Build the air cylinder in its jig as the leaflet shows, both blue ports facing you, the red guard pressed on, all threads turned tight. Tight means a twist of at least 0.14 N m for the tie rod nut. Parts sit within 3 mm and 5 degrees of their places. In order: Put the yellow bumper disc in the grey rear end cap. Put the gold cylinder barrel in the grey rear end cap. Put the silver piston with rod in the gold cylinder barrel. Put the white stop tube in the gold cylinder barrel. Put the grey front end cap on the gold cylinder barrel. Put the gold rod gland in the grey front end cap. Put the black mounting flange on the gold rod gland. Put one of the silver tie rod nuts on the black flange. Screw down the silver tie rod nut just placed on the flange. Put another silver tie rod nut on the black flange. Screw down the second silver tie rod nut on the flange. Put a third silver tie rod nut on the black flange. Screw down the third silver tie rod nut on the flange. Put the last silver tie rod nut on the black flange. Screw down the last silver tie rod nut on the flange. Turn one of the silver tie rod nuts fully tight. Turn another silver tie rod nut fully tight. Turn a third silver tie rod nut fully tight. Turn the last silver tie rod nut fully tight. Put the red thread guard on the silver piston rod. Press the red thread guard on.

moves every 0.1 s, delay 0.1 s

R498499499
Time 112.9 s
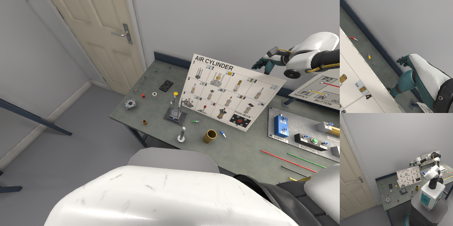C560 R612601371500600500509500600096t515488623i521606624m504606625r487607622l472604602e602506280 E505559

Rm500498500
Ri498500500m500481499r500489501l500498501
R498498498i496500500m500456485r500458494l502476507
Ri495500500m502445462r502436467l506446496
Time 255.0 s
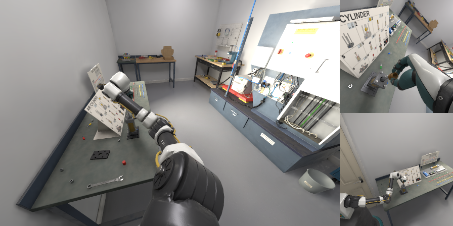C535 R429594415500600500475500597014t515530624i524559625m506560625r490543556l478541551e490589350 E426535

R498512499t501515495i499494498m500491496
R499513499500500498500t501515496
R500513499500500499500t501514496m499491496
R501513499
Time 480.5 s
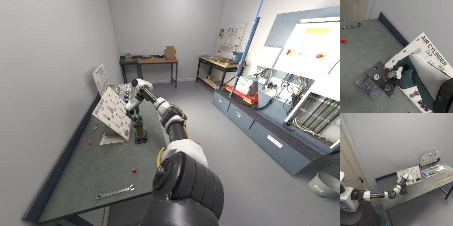C535 R440615408499600500412499453003t504533624i527557626m506545570r490542562l479540557e504577356 E426535

Rt509512498i494488496
Rt512509499
Ri496493498
hold
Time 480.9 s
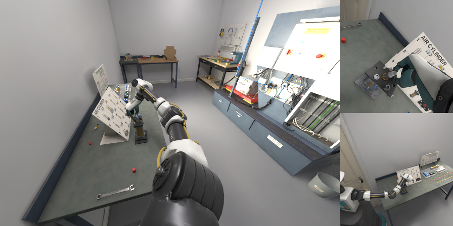C535 R440615408499600500412499453000t508536625i524551625m506545570r490542562l479540557e503577356 E426535

Rt508509497i497492497
Rt508510496i497492496
Rt508511496i496492496
Ri496491496
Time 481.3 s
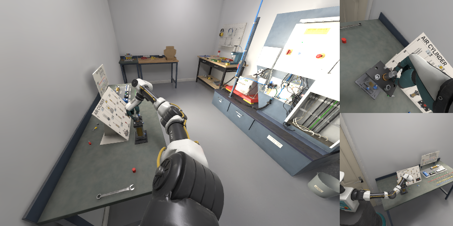C535 R440615408499600500412499453000t512534624i521552625m506545570r490542562l479540557e503577356 E426535

Rt507512496i497491496
Rt503509496i499495498
R499498499501500500500t499495500i498509502
R499498499t499492501i498511502
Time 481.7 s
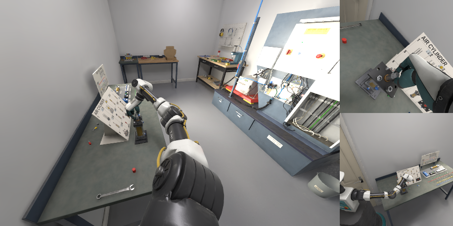C535 R440615408499600500412499453000t517539623i517548624m506545570r490542562l479540557e503577356 E426535

Rt499490501i498513502
Rt498493501i500508501
Rt494498500i505502500
Rt489502500i509498500
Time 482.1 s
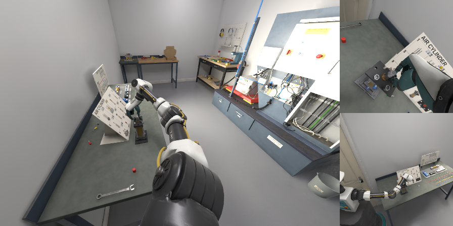C535 R440615408499600500412500453008t515529624i516560626m506545570r490542562l479540557e504577356 E426535

Rt488505500i510495500
Rt493507500i507494500
Rt501509500i501492499
Rt507511499i495489498
